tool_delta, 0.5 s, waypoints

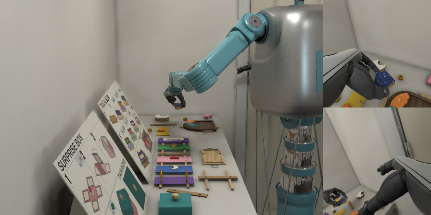R 393 324 1967, -89 35 -29, -38 -24 89, 96, tips 15 -12 123, 21 106 124, 4 106 125. L 68 442 1889, 38 80 46, 75 3 -67, 30, tips 15 -16 124, 15 -78 125, 7 -45 63. Base. Camera 552, 0 24 97, 100 2 0

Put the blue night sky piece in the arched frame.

R500500500 L511569525461501551485t501486498i501513498 B500500500
